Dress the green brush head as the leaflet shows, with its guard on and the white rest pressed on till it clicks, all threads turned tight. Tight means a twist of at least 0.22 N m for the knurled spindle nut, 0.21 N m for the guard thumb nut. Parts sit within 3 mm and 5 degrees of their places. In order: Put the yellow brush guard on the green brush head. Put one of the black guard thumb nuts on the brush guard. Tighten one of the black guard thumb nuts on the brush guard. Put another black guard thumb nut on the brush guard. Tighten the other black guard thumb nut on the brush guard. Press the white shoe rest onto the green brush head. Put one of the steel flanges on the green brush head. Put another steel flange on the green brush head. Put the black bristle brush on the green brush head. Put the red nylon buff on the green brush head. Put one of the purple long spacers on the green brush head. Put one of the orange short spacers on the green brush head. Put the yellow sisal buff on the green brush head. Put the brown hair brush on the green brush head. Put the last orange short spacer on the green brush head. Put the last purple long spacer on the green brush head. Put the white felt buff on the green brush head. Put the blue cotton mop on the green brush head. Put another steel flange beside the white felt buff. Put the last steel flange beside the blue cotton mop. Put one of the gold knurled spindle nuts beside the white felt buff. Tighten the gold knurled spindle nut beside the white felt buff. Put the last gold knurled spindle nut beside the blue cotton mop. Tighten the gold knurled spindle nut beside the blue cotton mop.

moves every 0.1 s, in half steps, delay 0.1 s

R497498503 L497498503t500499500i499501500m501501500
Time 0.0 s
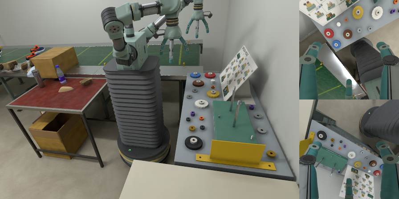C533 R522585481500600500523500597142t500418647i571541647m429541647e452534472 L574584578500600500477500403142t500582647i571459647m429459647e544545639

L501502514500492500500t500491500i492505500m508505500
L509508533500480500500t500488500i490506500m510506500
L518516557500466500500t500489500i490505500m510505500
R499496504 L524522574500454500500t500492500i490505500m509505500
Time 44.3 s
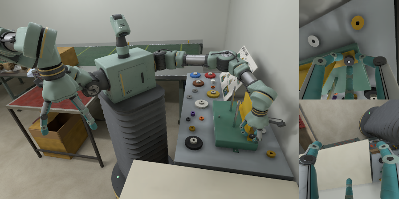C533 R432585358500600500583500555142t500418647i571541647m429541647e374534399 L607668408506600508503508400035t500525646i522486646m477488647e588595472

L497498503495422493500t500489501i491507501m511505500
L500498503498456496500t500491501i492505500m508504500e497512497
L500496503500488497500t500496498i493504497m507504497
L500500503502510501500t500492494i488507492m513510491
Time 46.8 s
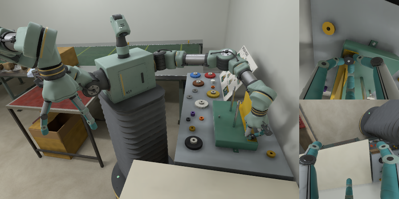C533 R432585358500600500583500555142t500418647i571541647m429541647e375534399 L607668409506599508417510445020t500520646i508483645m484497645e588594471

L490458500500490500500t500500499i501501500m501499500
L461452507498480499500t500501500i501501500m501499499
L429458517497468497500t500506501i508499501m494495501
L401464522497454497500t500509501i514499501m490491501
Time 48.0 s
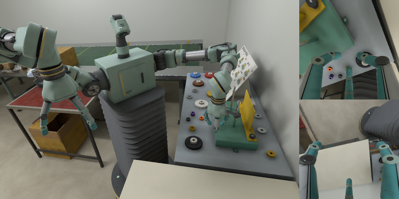C533 R431585358500600500583500555142t500418647i571541647m429541647e374534399 L562655417505600507476508403045t500530646i526485646m473485646e589587476

L391516522498460499500e486530457
L412516518498468499500
L436514515498476499500
L463508511
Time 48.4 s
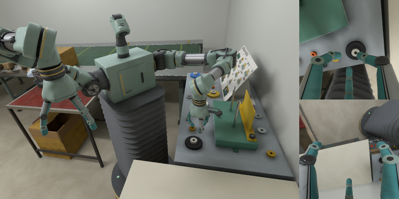C533 R431585358500600500583500555142t500418647i571541647m429541647e374534399 L544658420505600507500507400045t500530646i526485646m473485646e587592470

L484502507499494502500
hold
hold
hold
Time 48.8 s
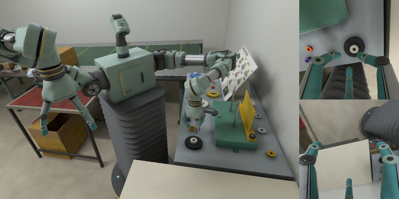C533 R431585358500600500583500555142t500418647i571541647m429541647e374534399 L540659421505600507504507400045t500530646i526485646m473485646e586593467

B500501504
B499502515
B497505531
L502498504500500500500 B495507547
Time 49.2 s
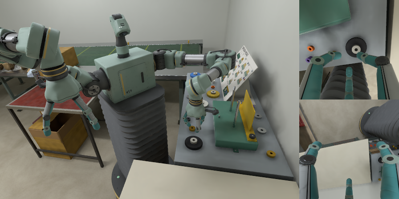C533 R435585357500600500582499558142t500418647i571541647m429541647e376534398 L542659423504600507507507400045t500530646i526485646m473485646e586593470

B494509559
B493510567
B493511570
B493511569
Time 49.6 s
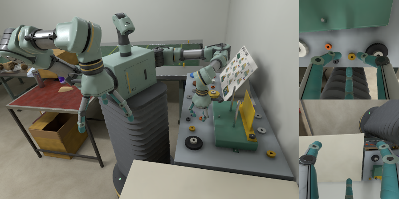C533 R461585362500600500570500571142t500418647i571541647m429541647e393534391 L554659445503600508524507403045t500530646i526485646m473485646e589593496

B494510563
B495508552
B496506539
B498504523
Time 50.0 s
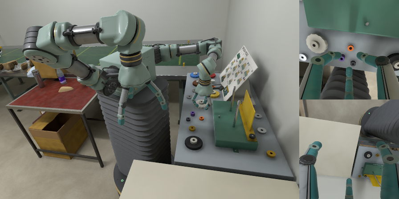C533 R484585369500600500557500582142t500418647i571541647m429541647e414534386 L562659468502600508541507409045t500530646i526485646m473485646e587593525

hold
hold
hold
hold
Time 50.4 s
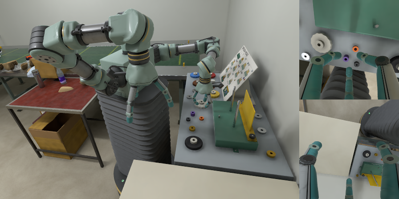C533 R487585370500600500555500584142t500418647i571541647m429541647e419534385 L563659471501600508543507410045t500530646i526485646m473485646e585593532

hold
hold
hold
hold
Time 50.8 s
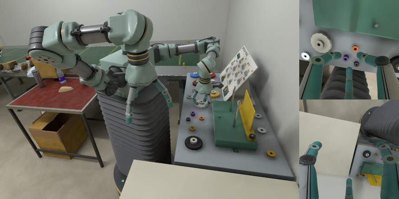C533 R487585370500600500555500584142t500418647i571541647m429541647e418534385 L562659471501600508543507410045t500530646i526485646m473485646e585593532

hold
L490502500500488500500
L481508498498474499500
L467516496498456496500
L458522494498444496500
